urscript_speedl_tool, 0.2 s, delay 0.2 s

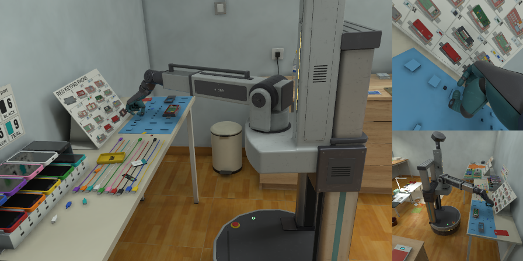R -353 595 1586, 0 100 1, -99 0 17, 0, tips 18 33 103, 19 60 104, 6 36 85, -9 31 77, -18 32 69. Base. Camera 1405, -3 40 91, 100 7 0

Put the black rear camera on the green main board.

speedl(in_tool([0.028, -0.002, 0.034, 0.00, -0.04, -0.04]), a=5)
rq_move(253)
set_thumb([0.000, 0.000, 0.000])
set_index([0.000, 0.000, 0.000])
set_middle([0.000, 0.000, 0.000])
set_ring([0.000, 0.000, 0.000])
set_little([0.000, 0.000, 0.000])
set_base([0.000, 0.000, 0.00])
